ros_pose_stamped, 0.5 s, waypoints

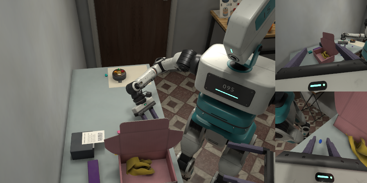R 253 -269 52, 11 70 -71, 99 -15 0, 47. L 409 129 318, 27 -96 -12, -96 -27 6, 128. Base. Camera 989 148 1085, -60 -44 -67, -60 80 0
right_pose: {position: {x: 0.2530, y: -0.2694, z: 0.0523}, orientation: {x: -0.700, y: -0.603, z: -0.292, w: 0.248}}
right_gripper: {position: 0.0470}
left_pose: {position: {x: 0.4093, y: 0.1289, z: 0.3178}, orientation: {x: 0.611, y: -0.434, z: 0.514, w: 0.418}}
left_gripper: {position: 0.1280}
base: {forward: 0.0000, left: 0.0000, turn_left: 0.000}

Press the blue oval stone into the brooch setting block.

right_pose: {position: {x: 0.2546, y: -0.2556, z: 0.0148}, orientation: {x: -0.686, y: -0.620, z: -0.282, w: 0.257}}
right_gripper: {position: 0.0270}
left_pose: {position: {x: 0.4091, y: 0.1287, z: 0.3177}, orientation: {x: 0.611, y: -0.434, z: 0.514, w: 0.418}}
base: {forward: -0.0001, left: 0.0000, turn_left: 0.000}
